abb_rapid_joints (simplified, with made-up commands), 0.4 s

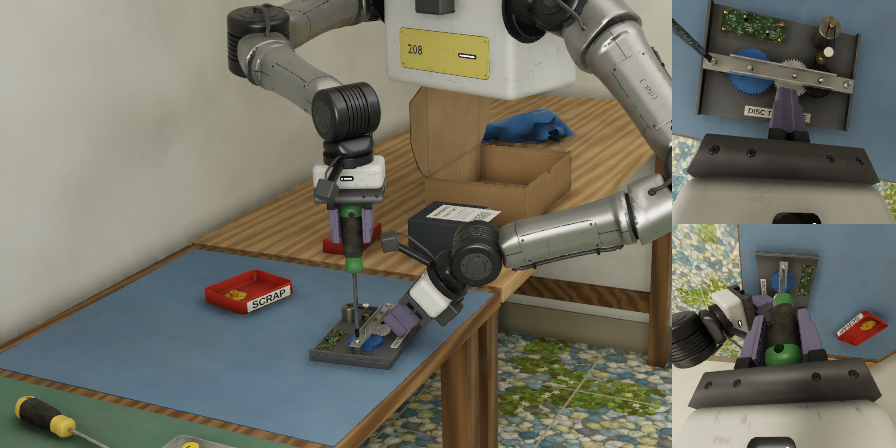R joints 85 -15 -99 64 -90 82 -143, 479 195 200, -3 -2 -100, 67 -74 0, 32. L joints 22 58 -62 114 -121 30 -17, 398 195 34, 34 -63 -70, -88 -47 0, 0. Torso joints 386. Base. Camera 1454 1329 707, -61 -73 -31, -76 65 -5
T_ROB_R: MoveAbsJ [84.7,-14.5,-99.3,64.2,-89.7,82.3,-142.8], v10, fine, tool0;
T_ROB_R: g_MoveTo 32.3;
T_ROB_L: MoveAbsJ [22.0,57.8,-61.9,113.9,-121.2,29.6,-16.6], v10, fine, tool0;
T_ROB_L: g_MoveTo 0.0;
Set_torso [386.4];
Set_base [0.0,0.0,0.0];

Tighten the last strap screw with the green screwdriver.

T_ROB_R: MoveAbsJ [83.8,-14.3,-99.3,63.9,-89.6,81.5,-114.6], v20, fine, tool0;
T_ROB_R: g_MoveTo 0.0;
T_ROB_L: MoveAbsJ [21.7,57.4,-62.1,113.6,-121.6,29.7,-16.5], v20, fine, tool0;
T_ROB_L: g_MoveTo 0.4;
